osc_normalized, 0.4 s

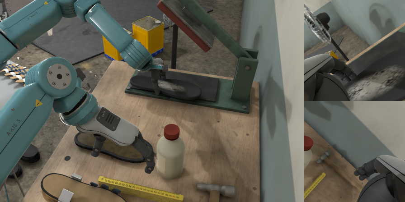R 566 40 232, 0 0 -100, 100 0 0, 96, tips 15 -12 123, 21 106 124, 4 106 125. L 534 506 64, 19 3 -98, 2 -100 -3, 67, tips 15 -8 125, 21 -90 126, 4 -89 125. Camera 725 -310 726, -20 72 -66, 97 26 0

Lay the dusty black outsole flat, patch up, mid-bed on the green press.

[0.000, 0.000, 0.000, 0.000, 0.000, 0.000, -1.00, 0.000, 0.000, 0.000, 0.000, 0.000, 0.000, 0.000, 0.000, 0.000, 0.173, 0.376, -0.082, 0.010, 0.001, -0.026, -0.08, 0.000, 0.000, 0.000, 0.000, 0.000, 0.000, 0.000, 0.000, 0.000]
